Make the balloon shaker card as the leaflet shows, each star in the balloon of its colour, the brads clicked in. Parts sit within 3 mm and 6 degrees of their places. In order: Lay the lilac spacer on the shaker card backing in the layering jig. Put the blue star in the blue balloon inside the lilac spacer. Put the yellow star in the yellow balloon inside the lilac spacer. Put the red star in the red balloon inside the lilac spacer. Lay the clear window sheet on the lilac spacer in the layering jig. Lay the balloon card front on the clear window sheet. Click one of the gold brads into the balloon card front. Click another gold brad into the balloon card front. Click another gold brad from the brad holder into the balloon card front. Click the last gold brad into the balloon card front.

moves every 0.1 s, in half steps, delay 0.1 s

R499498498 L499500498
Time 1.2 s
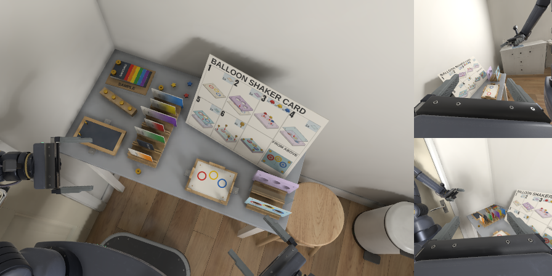C569 R526693264435507575576510565110e516631199 L430693306600507506503535406110e360624261

B504496497
B513488489
B525477480
R506504503 L506500503 B533468473
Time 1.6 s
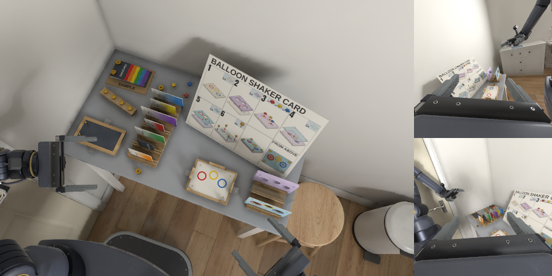C569 R531693264436507577577509563110e519631199 L435693308600506504501535406110e363624263

B537464470
B533467472
B525476479
B513488489
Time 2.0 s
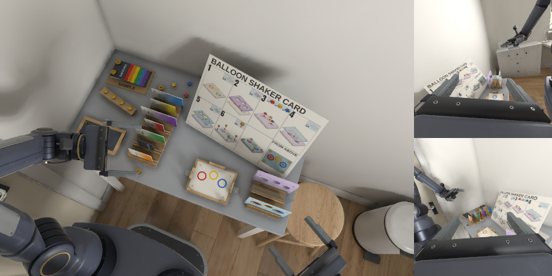C569 R551694265442507581581510557110e535631201 L459693316600507496494535406110e384624276

hold
hold
hold
hold
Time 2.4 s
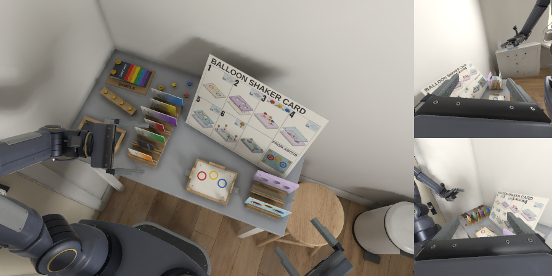C569 R555693264443507582582510556110e538631201 L463693316600507495493535407110e389624279

hold
hold
hold
hold
L499502498
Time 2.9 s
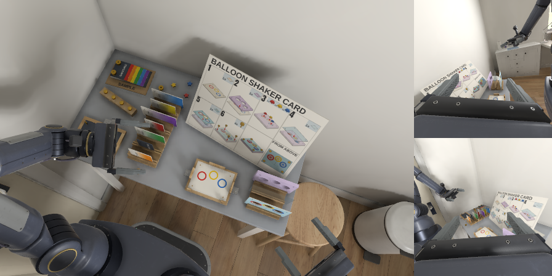C569 R556693264443507582582510556110e538631201 L464693317600507494492535407110e389624279

L504508499499500503500
L512516500498500508500
L516528499498502516500
L522538497497502521500
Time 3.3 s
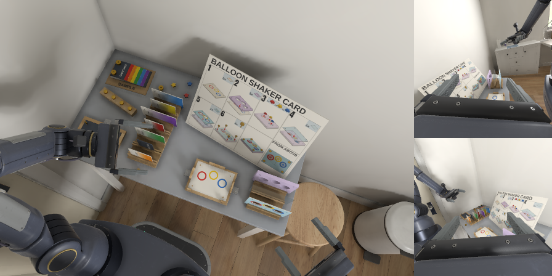C569 R556693264443507582582510556110e538631201 L466696317599511494491534406110e390624280

L528550499498502525500
L532558498498502530500
L532568498499500534500
L532572498501500538500e527502516
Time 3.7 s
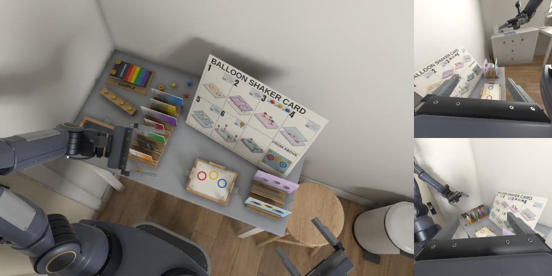C569 R556693265443507582582510556110e538631201 L472707317595530492483529406110e395624283

L532576498503500541500e530502516
L531580499508498545500e537502516
L531582499511496546500e545502514
L527576501514494543500e548504514
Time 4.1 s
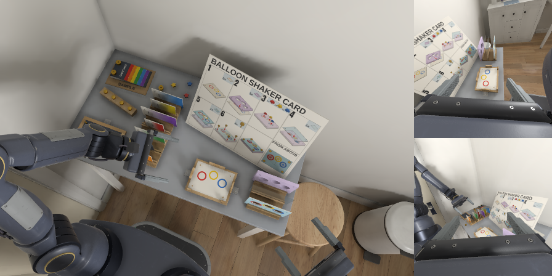C569 R556693265443507582582510556110e538631201 L479723317582557494476526407110e402625287

L524572504518492543500e553504511
L522562507523492542500e553504508
L522558507528492539500e558508505
L523546509532490534500e559508502
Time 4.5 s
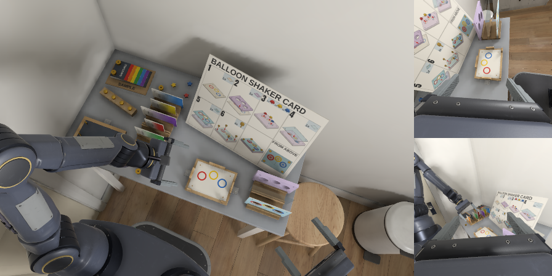C569 R556693265443507582582510556110e538631201 L484737318564577505472528408110e413626290

L524534508534490530500
L526520507536490526500e562510496
L528510506538490521500e560510489
L530500502540490514500e559512488
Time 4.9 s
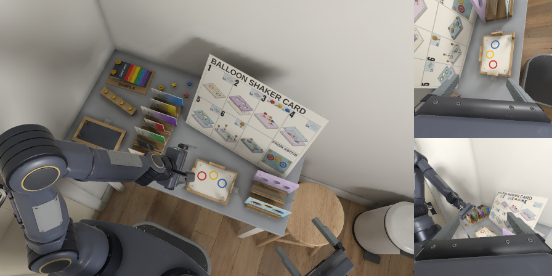C569 R556693265443507582582510556110e538631201 L490745319544586527470542415110e425628290

L529492497540490510500e554514488
L531482492538492504500e552514485
L528478489536492500500e548514483
L528474484535494499500e546514482
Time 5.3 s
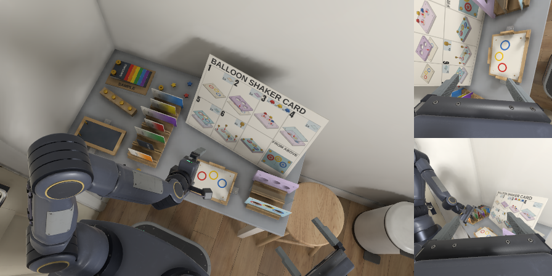C569 R556693264443507582582510556110e538631201 L498743319534576555472564429110e437630287

L527472482532496498500e544514483
L523472480528496496500e538512482
L520474480524496494500e534512483
L516476480520498494500e526512485
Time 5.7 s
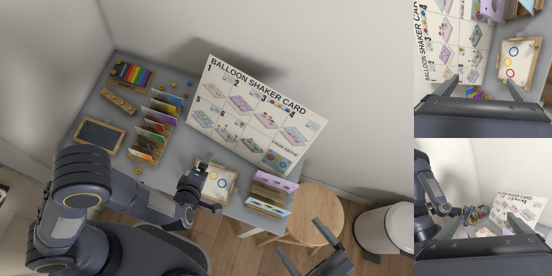C569 R556693264443507582582510556110e538631201 L503738315533562571475579444110e446633284

L511478481517500493500e521508489
L508484483513500494500e518508491
L505488490509500496500e514506493
L503492493e508504495
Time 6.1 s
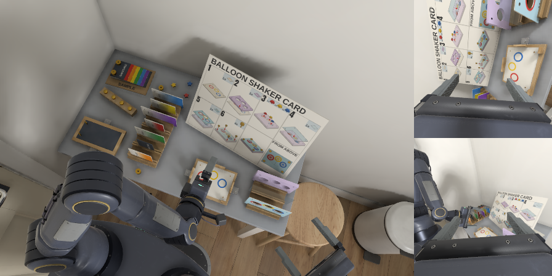C569 R556693264443507582582510556110e538631201 L506734311535552578479585453110e450635281

L498496497502500499500
hold
hold
hold
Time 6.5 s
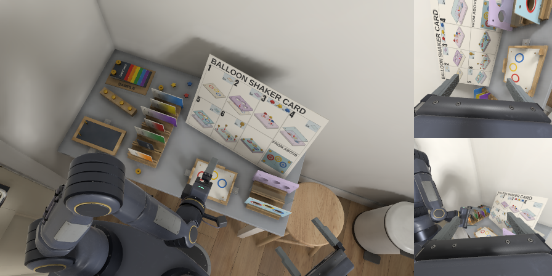C569 R556693264443507582582510556110e538631201 L507733311535551579479586454110e451635281

hold
hold
L496498498
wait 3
R501510509496496493500
R506524520491490487487
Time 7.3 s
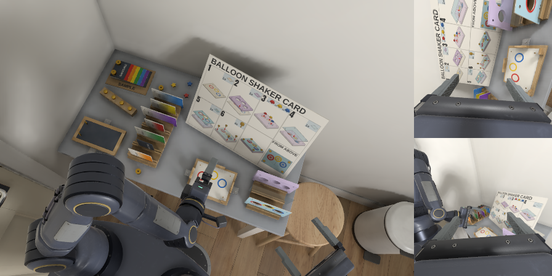C569 R556693265443507582582510556110e538631201 L506733311535551579479586454110e451635280

R509538532487484480500
R512546540485482474472
R511548543484480472500
R510548541482480473473
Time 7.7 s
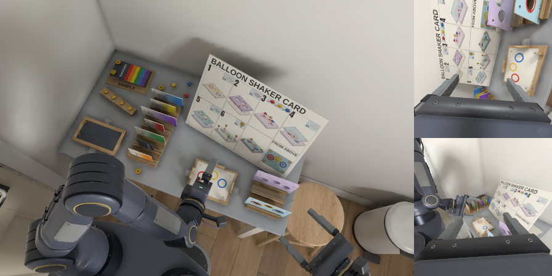C569 R558702272436524574576503565087e544634201 L507733311535551579479586454110e451635280

R511548543482482473500
R511548543481482472484
R513548542481480472500
R513548542481480472486
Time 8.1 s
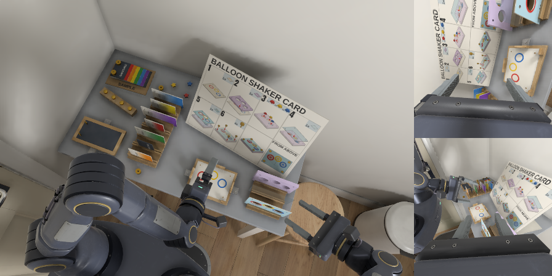C569 R561712281433545560566498575052e551638205 L506733311535551579479586454110e451635280

R514548543482480473500
R514548543484482472494
R516548542484482472500
R516548542481480472500
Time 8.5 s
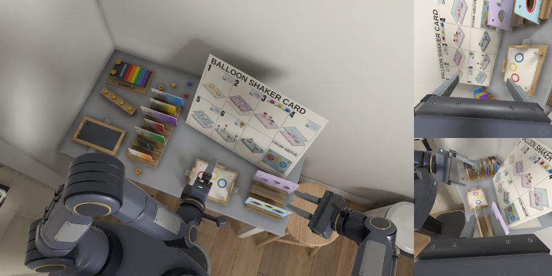C569 R564723290437564544554496584033e558643212 L506733311535551579479586454110e451635280

R516548542481480472500
R517546541482480473500
R516540535486484475500
R512534530487486477500
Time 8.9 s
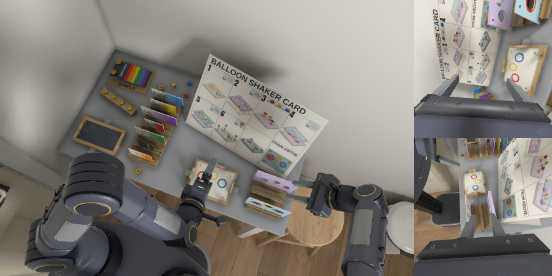C569 R568732298444578528542498591033e562648224 L506733311535551579479586454110e451635280

R507524522491488482500
R504514514493492490500
R502506506497496495500
hold
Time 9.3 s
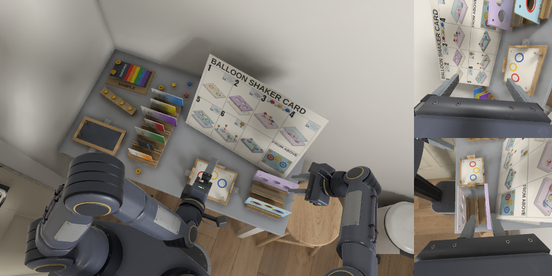C569 R570738303452586517534500594033e564651232 L506733311535551579479586454110e451635280

hold
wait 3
R496498498
R495496496
Re504504495
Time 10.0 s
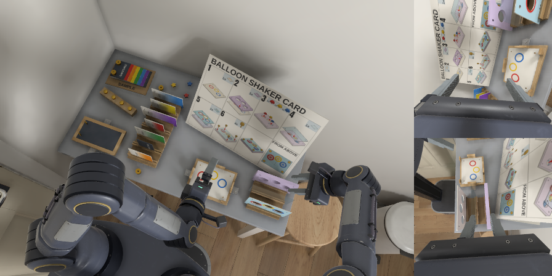C569 R570738303453586517533500594033e563651233 L506733311535551579479586454110e451635280

R497498499
hold
R497502502
R496518512500502500500
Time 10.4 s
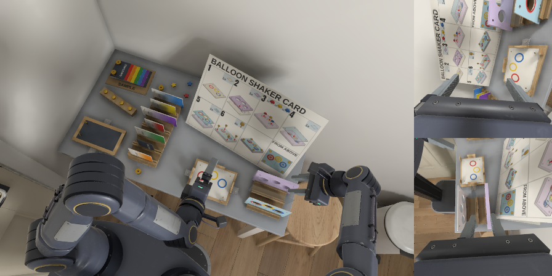C569 R570738303453586517533500594033e564652232 L506733311535551579479586454110e451635280

R495540522
R495556522
R497560514
R497554507501502497500
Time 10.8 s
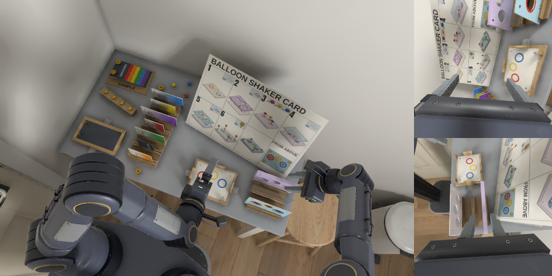C569 R570745307452586517534500594033e566656236 L506733311535551579479586454110e451635280

R498540501
R497518499
R498504497500500500500
hold
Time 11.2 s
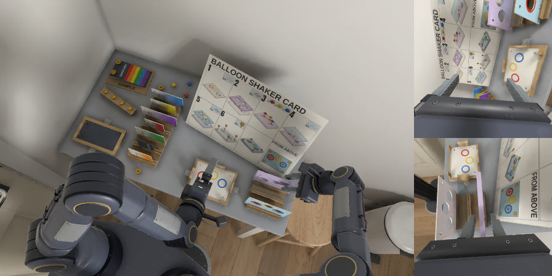C569 R570754308453587517535500594033e568660238 L506733311535551579479586454110e451635280

R497498499500500500475
hold
hold
hold
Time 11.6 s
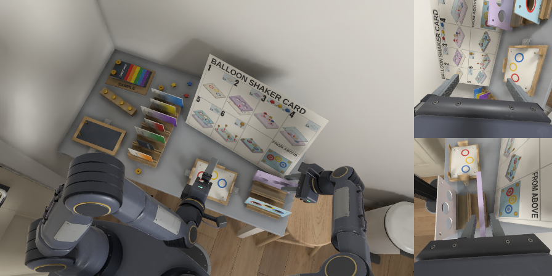C569 R569754308453587517535500594023e568660238 L506733311535551579479586454110e451635280

hold
hold
hold
hold
R497474499
